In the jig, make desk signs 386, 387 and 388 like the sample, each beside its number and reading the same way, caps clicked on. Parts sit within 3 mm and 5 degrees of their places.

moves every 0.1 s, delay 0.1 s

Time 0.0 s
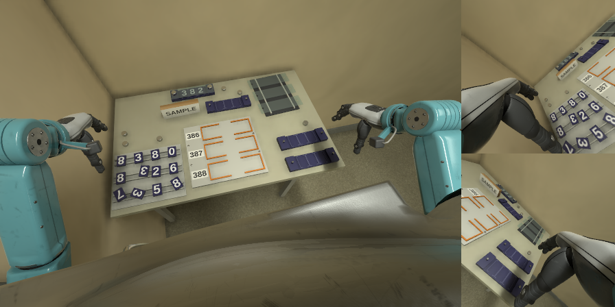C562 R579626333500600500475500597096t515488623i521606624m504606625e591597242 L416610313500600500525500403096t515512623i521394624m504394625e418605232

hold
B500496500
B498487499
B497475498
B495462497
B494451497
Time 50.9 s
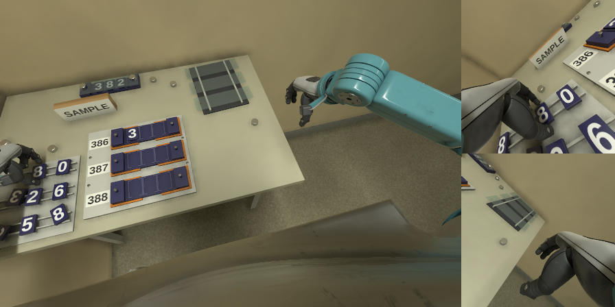C562 R540612343500600500475500597066t515506625i521587625m504587625e609570280 L363630306500600501530501405033t515486625i515420625m506456574e385588212

Lt500488500i500512500
Lt500495500i500507500
Lt501498499i501503499m500500499
Lm500500498
L500500500i501502499m500500497
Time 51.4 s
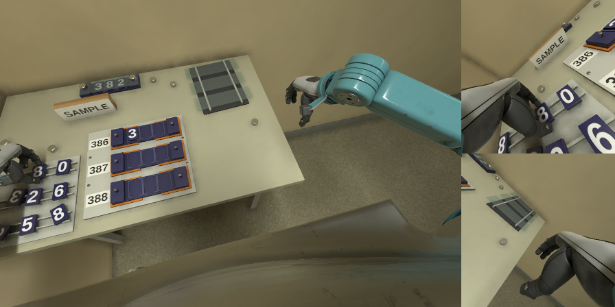C562 R540612343500600500475500597066t515506625i521587625m504587625e609570280 L363630306500600501530501405025t515482625i515426625m506456573e385588212

L500499500t500497499
L500493500
L500484501
L508481502
L521485504
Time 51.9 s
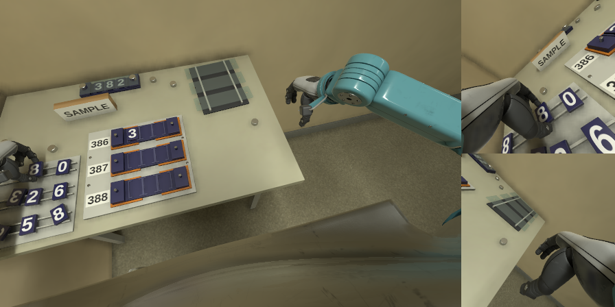C562 R540612343500600500475499597066t515506625i521587625m504587625e609570280 L364625306500600501530501405025t515482624i515426625m506457571e384587212

L537489506
L548490508500501500500
L555491509
L557493509500501500500
L557495510500502500500
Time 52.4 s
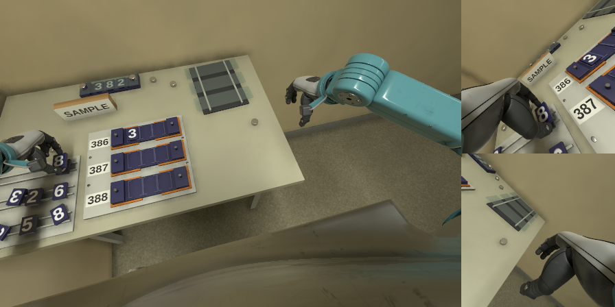C562 R540612343500600500475500597066t515506625i521587625m504587625e609570280 L389620310500600502529502404025t515482624i515426625m506457571e391593217

L556496510
L556498509
L557500509500502499500
L557502510
L557505510500502500500
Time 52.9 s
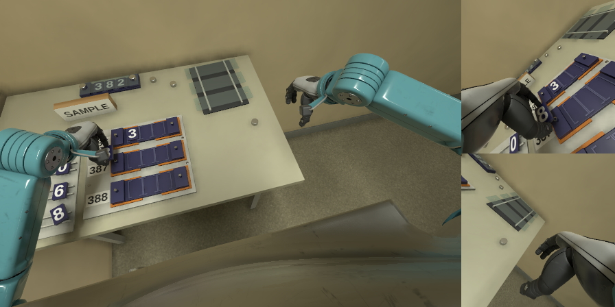C562 R540612343500600500475500597066t515506625i521587625m504587625e609570280 L419619315500600502527501404025t515482624i515426625m506457571e404600227

L550507508
L537509506
L522510504
L509511501
L502509500
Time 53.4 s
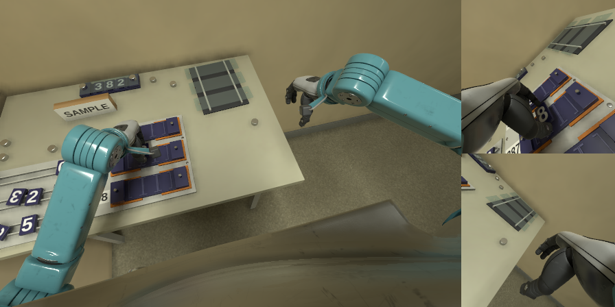C562 R540612343500600500475500597066t515506625i521587625m504587625e609570280 L436624318500600501526501403025t515482624i515426625m506457571e415603232

L500506500
L500503500
hold
hold
L500505499495501506500
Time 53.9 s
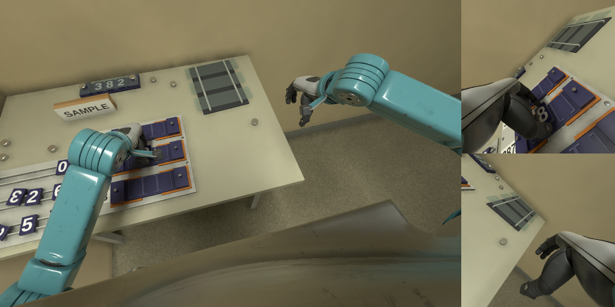C562 R540612343500600500475500597066t515506625i521587625m504587625e609570280 L436626318500600502526502403025t515482624i515426625m506457571e415603231

L500509498491501510500
L501508499493500508500
L500505500
L501502501
L502501503
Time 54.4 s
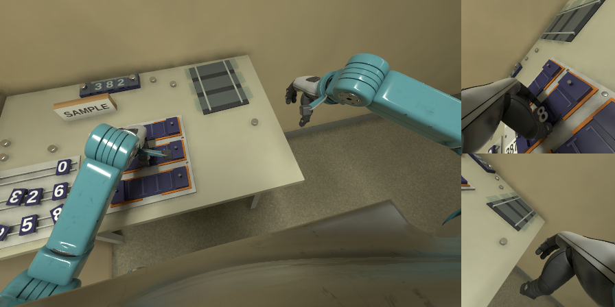C562 R540612343500600500475499597066t515506625i521587625m504587625e609570280 L436629317490599493525496403025t515482624i515426625m506457571e416603235

L503500504
L502500503501500499500
L500502500505499495500
L498503498509499492500
L498502497507500494500
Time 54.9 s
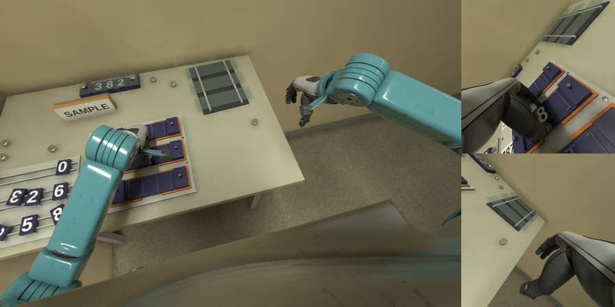C562 R540612343500600500475499597066t515506625i521587625m504587625e609570280 L436629318496600499526500403025t515482624i515426625m506457571e416604231

L499501498503502498500
hold
L500501500500501500500
hold
hold
L500500500t500499500i500502500
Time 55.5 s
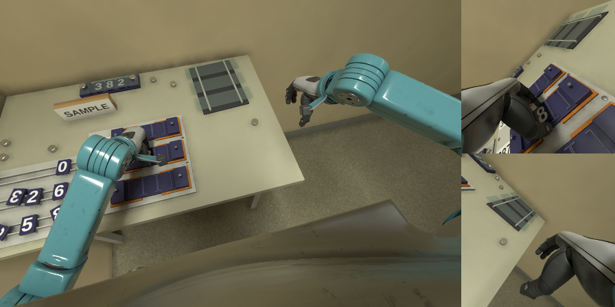C562 R540612343500600500475500597066t515506625i521587625m504587625e609570280 L436630318498600502524502403025t515481624i515425625m506457571e415604229

Lt499500500i500501500
Lt500501500i500499500
L500500499t500502500i500498500
Lt500503500i500497500
Lt500504500i500497500
hold
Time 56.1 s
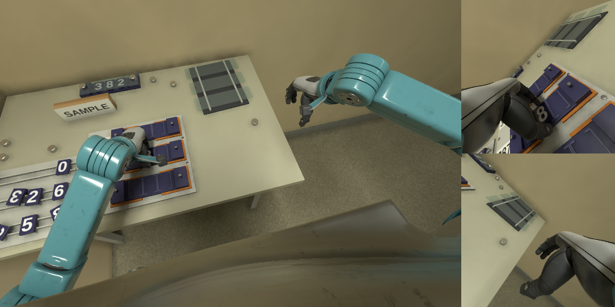C562 R540612343500600500475499597066t515506625i521587625m504587625e609570280 L436630318498600502524502403030t515484624i515422625m506457571e415604229

Li500498500m500500501
Lm500500502
Lm500500503
hold
L500499501
L500492500
L500482500
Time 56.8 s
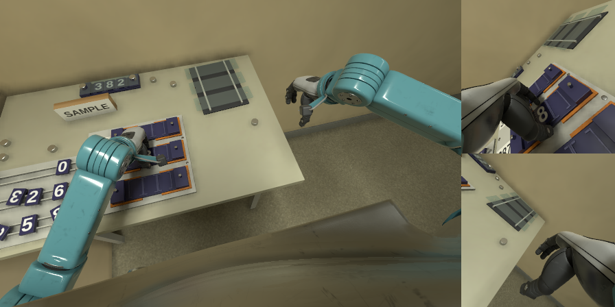C562 R540612343500600500475500597066t515506625i521587625m504587625e609570280 L436628318498600502524503403032t515486624i515420625m506457574e415604230

L493478495500499500500
L483483485500496499500
L471489475500493499500
L462491468499491500500
L457492464499490500500
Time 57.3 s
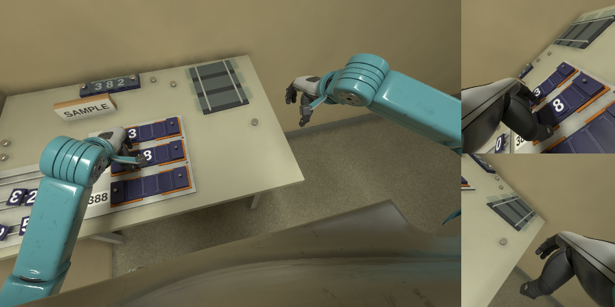C562 R540612343500600500475499597066t515506625i521587625m504587625e609570280 L425620309499600502533503405032t515486624i515420625m506457574e409602223

L455493462499489500500
L455495462500489500500
L456498462500489500500e481485457
L456501462499489500500
L456504463499489500500
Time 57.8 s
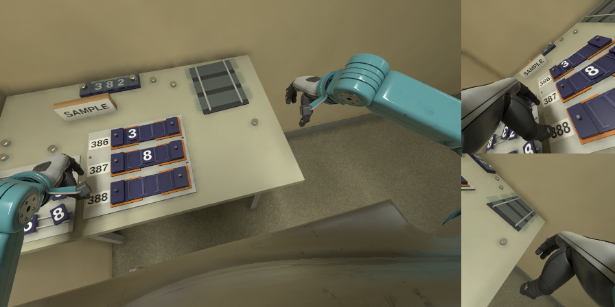C562 R540612343500600500475500597066t515506625i521587625m504587625e609570280 L401618288499600502551502414032t515486624i515420625m506457574e399596200

L461507467500491500500
L470509475500493500500
L482511485499495500500
L492511494
L498509499
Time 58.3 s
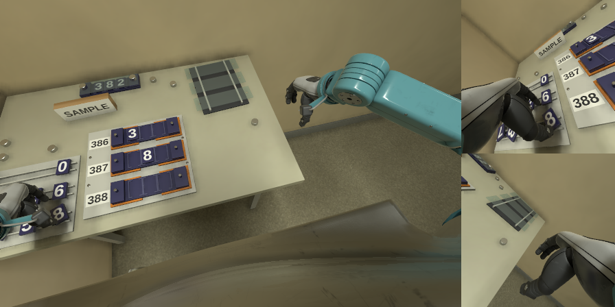C562 R540612343500600500475500597066t515506625i521587625m504587625e609570280 L388622277500600501560501420032t515486624i515420625m506457574e399591186

L500506500
hold
hold
hold
L501506500
L501511500
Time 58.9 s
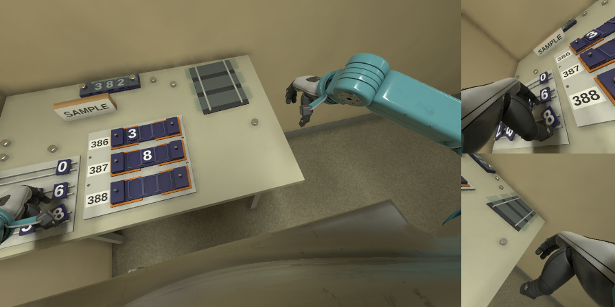C562 R540612343500600500475499597066t515506625i521587625m504587625e609570280 L388624277499600501560501420032t515486624i515420625m506457574e400591185

L500512500
L500510500
L500508500
L500506501
hold
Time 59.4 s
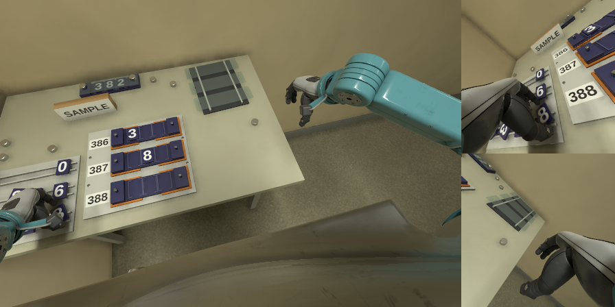C562 R540612343500600500475499597066t515506625i521587625m504587625e609570280 L388630277499600501560501420032t515486624i515420625m506457574e402592185

L500501500
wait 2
Lt500497500i500503500
Lt500491500i500508500
Lt500488500i500512500
Lt500489500i500512500
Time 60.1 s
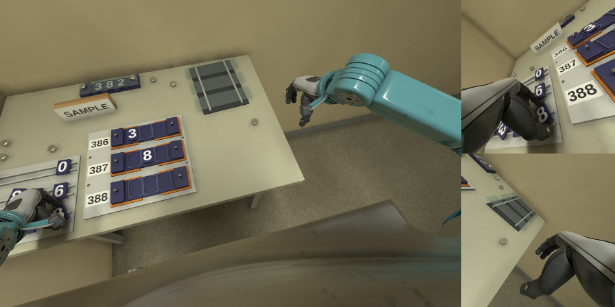C562 R540612343500600500475500597066t515506625i521587625m504587625e609570280 L388630277499600501560501420026t515482624i515425625m506457574e402592185

Lt501500500i501502500
Lt501500499i501502499m500500498
hold
L500499500m500500497
L500497500t500496500i500503500
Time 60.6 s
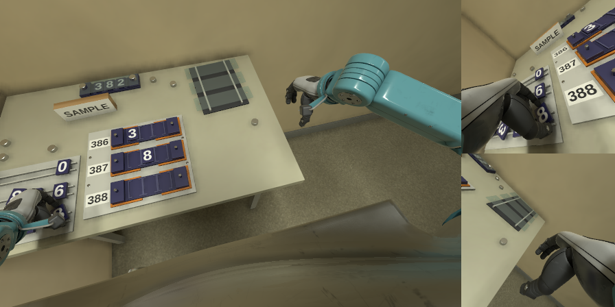C562 R540612343500600500475500597066t515506625i521587625m504587625e609570280 L388630277499600501560501420026t515482624i515426625m506457572e402592185

L500489500
L502481502
L513482511500503500500
L526487520500507500500
L542490528500510500500
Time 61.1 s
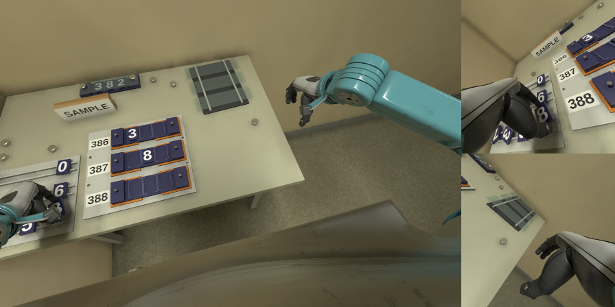C562 R540612343500600500475500597066t515506625i521587625m504587625e609570280 L394623282499600501556501417025t515481624i515426626m506457571e400594190

L554490532500512500500
L562492530500513500500
L566495524500514499500
L567500517500514499500
L563504511500513499500
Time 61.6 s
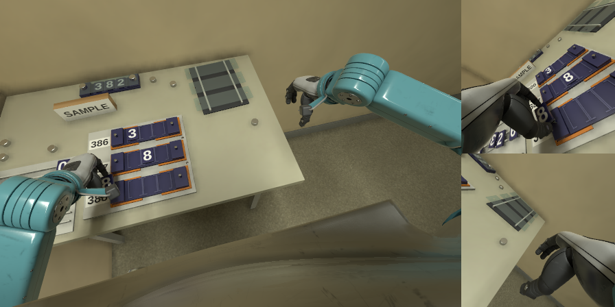C562 R540612343500600500475500597066t515506625i521587625m504587625e609570280 L426620295499600501535501406025t515481624i515426626m506457571e409603211

L549507505500510500500e518507512
L534509502501507499500
L517511501500504499500
L506510500
L500507500
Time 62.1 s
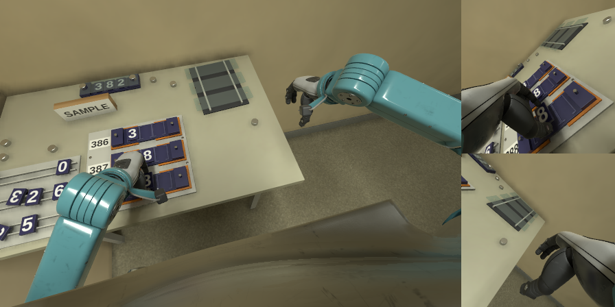C562 R540612343500600500475500597066t515506625i521587625m504587625e609570280 L442625297500600501525501403025t515481624i515426626m506457571e415605214

L499505499
hold
hold
hold
L500504500495500505500
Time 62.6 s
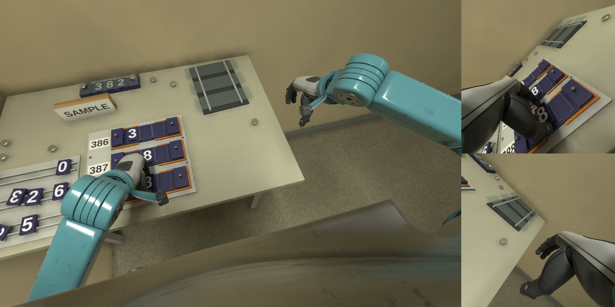C562 R540612343500600500475500597066t515506625i521587625m504587625e609570280 L441626296500600501525501403025t515481624i515426626m506457571e415605213

L500508500491500510500
L500507500493500508500
L500505500
L501502501
L502501503
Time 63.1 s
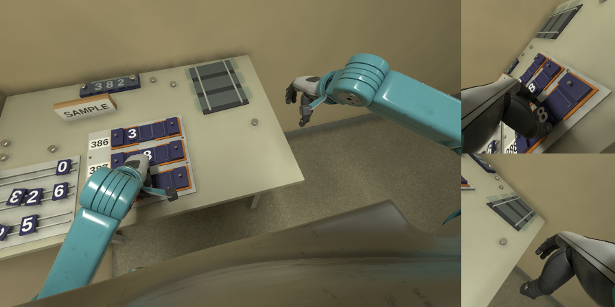C562 R540612343500600501475499597066t515506625i521587625m504587625e609570280 L441629296490599492525495403025t515481624i515426626m506457571e417606218

L503501504
L502501504501499499500
L500501501505499496500
L498502498509499492500
L498502497508500493500t500497499m500500499
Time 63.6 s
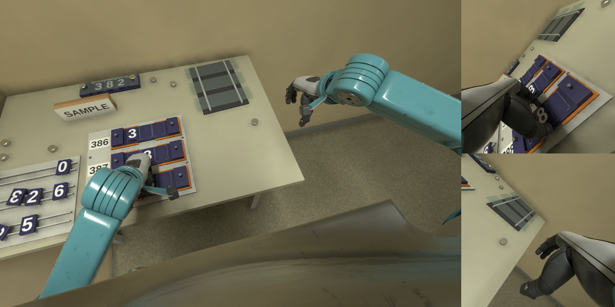C562 R540612343500600500475499597066t515506625i521587625m504587625e609570280 L442629297496600499526500403025t514482625i515426626m506457571e416605214

L499501498503502497500
hold
L500501500500501500500t500497500
hold
hold
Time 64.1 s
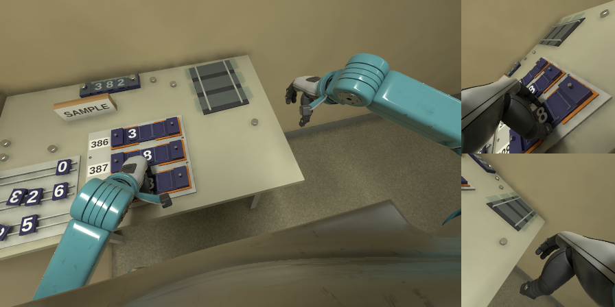C562 R540612343500600500475500597066t515506625i521587625m504587625e609570280 L442630297499600502524502403025t514482624i515426625m506457570e415605211

Lt500498500i500502499
Lt500499500i500501500
L500500499t500501500i500499500
Lt500502500i500499500
Lt500503500i500498500
Lt500503500i500498500
Lt500505500i500496500
Lt500503500i500495500m500500501
Lt500501500i500497500m500500503
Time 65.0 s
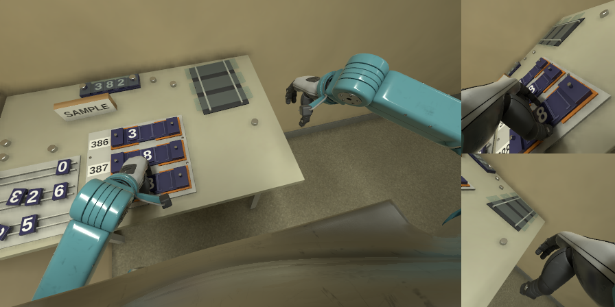C562 R540612343500600500475499597066t515506625i521587625m504587625e609570280 L442630297499600502524502403032t514486624i515422626m506457570e415605211

Lt501499500
Li500501500m500500503
L500499500
L500497500
L499488500
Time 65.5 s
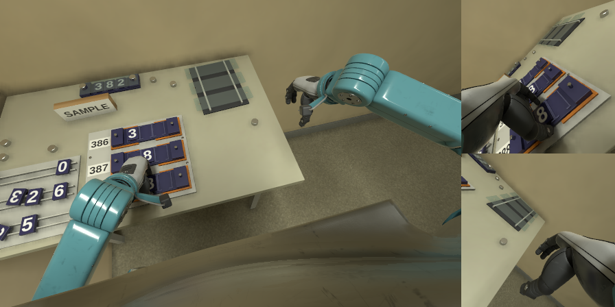C562 R540612343500600500475499597066t515506625i521587625m504587625e609570280 L442629297499600502524502403032t515486624i515420626m506457574e415605211

L497479500
L485481498500498500500
L469488497500496500500
L453492495500495500500e471489489
L442492493500494500500e466484484
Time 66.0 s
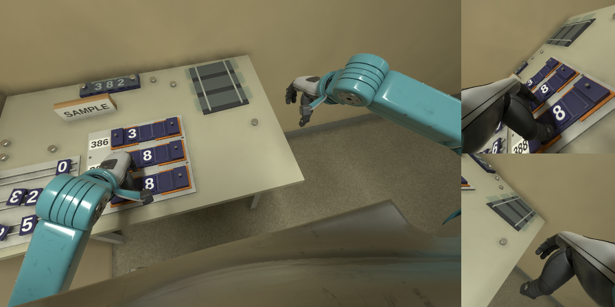C562 R540612343500600500475500597066t515506625i521587625m504587625e609570280 L430621295499600502528502404032t515486624i515420626m506457574e408602211

L437493488500493500500e466480476
L437493482500492500500
R500500500 L440495476500492500500
L443496472500493500500
L445497472500493501500
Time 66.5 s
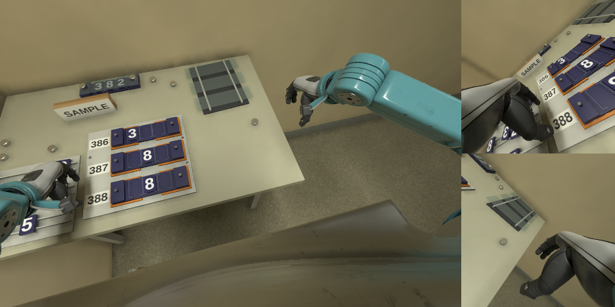C562 R540612343500600500475499597066t515506625i521587625m504587625e609570280 L398618285500600502541502409032t515486624i515420626m506457574e393590193

L444498476500492501500
L443499479499492500500
L441500481499493500500
L440501482500493501500
L441503482500492501500
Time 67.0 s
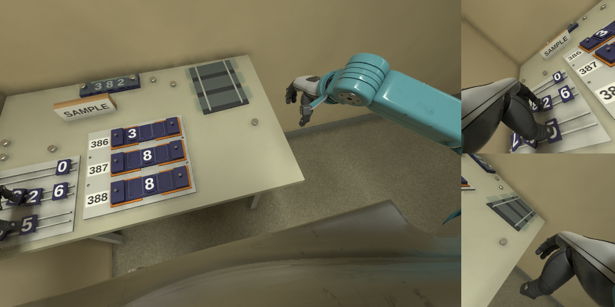C562 R540612343500600500475499597066t515506625i521587625m504587625e609570280 L367618274500600501552501415032t515486624i515420626m506457574e389580181

L441504481500492500500
L443505482500493500500
L454508485500494501500
L468510490500496501500
L484510495
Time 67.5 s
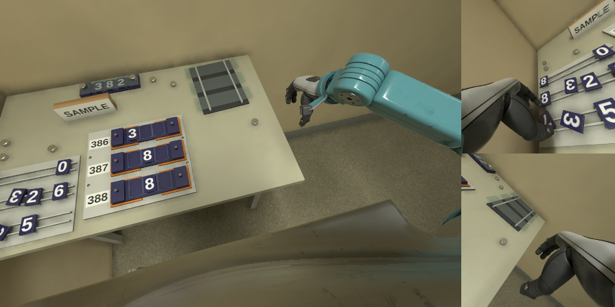C562 R540612343500600500475499597066t515506625i521587625m504587625e609570280 L341621266500600501562501421032t515486624i515420626m506457574e386577181

L495509499
L500507500
L501504500
L501502500
hold
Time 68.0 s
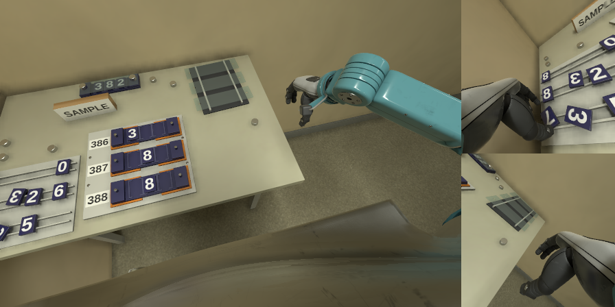C562 R540612343500600500475499597066t515506625i521587625m504587625e609570280 L340624266499600501562502421032t515486624i515420626m506457574e387578181

hold
L500505500
L500511500
L501512500
L500510500
L500508500
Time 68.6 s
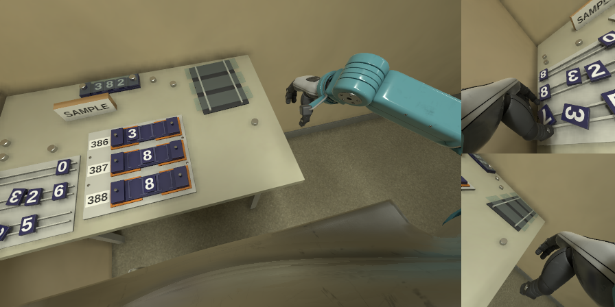C562 R540612343500600500475500597066t515506625i521587625m504587625e609570280 L340628266499600501562501421032t515486624i515420626m506457574e388579181

L500506500
L500503500
hold
hold
Lt500495500i500506500
Lt500489500i500512500
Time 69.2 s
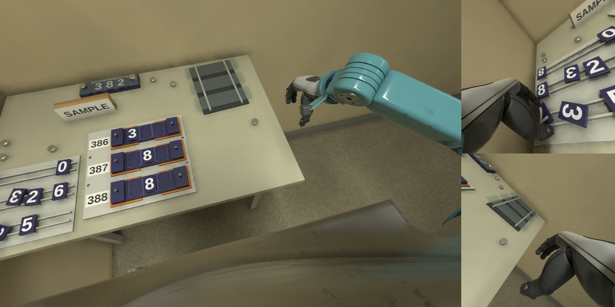C562 R540612343500600500475499597066t515506625i521587625m504587625e609570280 L340630266499600501562502421032t515486624i515420626m506457574e388580182

Lt500488500i500513500
Lt500496500i500508500
Lt500499500i501504499m500500499
Lm500500498
hold
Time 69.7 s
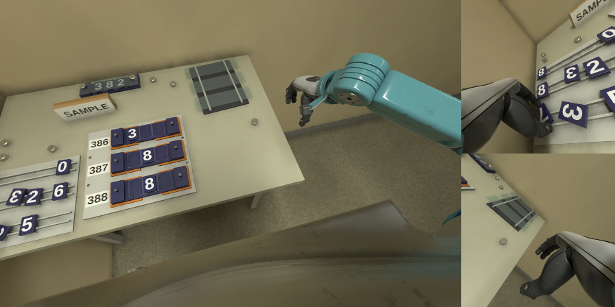C562 R540612343500600500475500597066t515506625i521587625m504587625e609570280 L340630266499600501562502421025t515482625i515427626m506457573e388580182

L500499500i500502499m500500498
L500494500
L500486500
L505483503500505500500
L515488508500514500500
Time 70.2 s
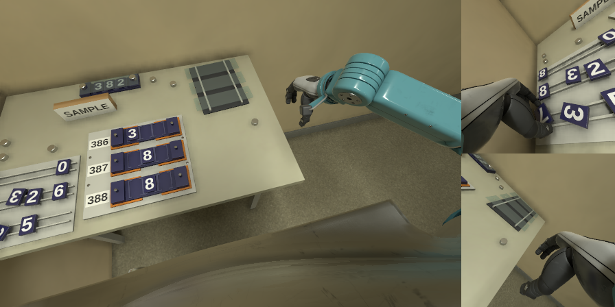C562 R540612343500600500475500597066t515506625i521587625m504587625e609570280 L340626266499600501561502421026t515483625i515427625m506457571e387578181

L525492513500524500500
L532494516500531500500
L536493519500535500500
L538494520500537499500
L538495520500538499500
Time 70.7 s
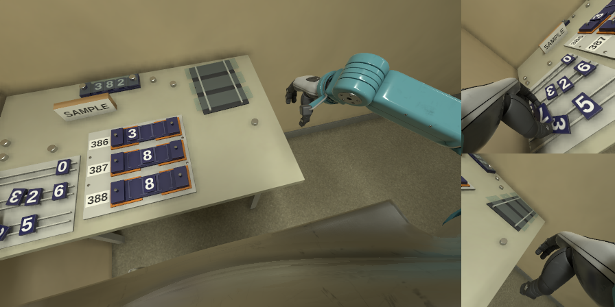C562 R540612343500600500475499597066t515506625i521587625m504587625e609570280 L355622274499600501516501401026t515483625i515427625m506457571e380569182

L538496521500538499500
L538496521500537500500
L538496521500537499500
L537497520500537499500
L537497520501537499500e494510539
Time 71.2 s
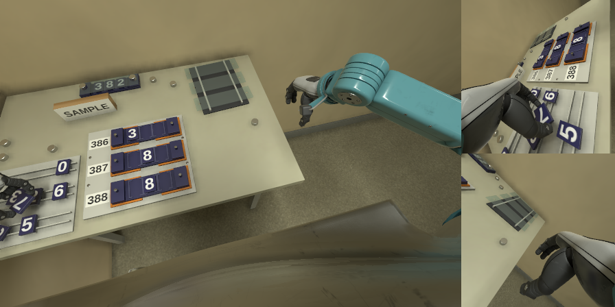C562 R540612343500600500475500597066t515506625i521587625m504587625e609570280 L376620284500600500450500414026t515483625i515427625m506457571e370563197

L538497520501538499500e501520543
L538497521500538499500
L538498521500537500500
L538499520500536500500
L538499520500536500500
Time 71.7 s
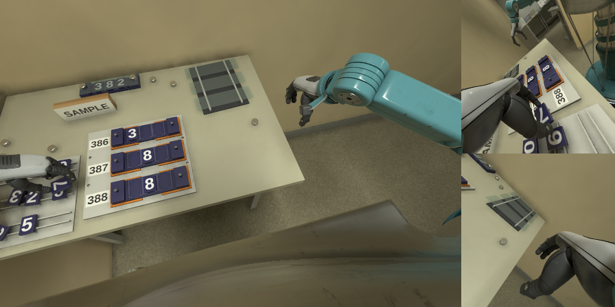C562 R540612343500600500475500597066t515506625i521587625m504587625e609570280 L396619295501600500406501465026t515483625i515427625m506457571e374574222

L538499520500537500500
L538500520500537500500
L538500520500537500500
L538500520500536500500e524492554
L538501520500536500500e523482553
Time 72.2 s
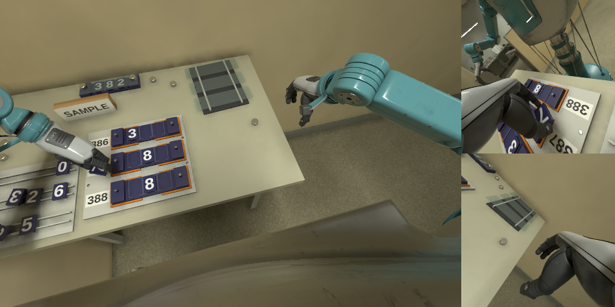C562 R540612343500600500475500597066t515506625i521587625m504587625e609570280 L416619305502600499405502532026t515483625i515427625m506457571e386576251

L538502520500536500500e526477552
L538502520500537500500e532475551
L538503520501537500500e539474549
L538505520501537500500e547474545
L533506517500532500500e548478536
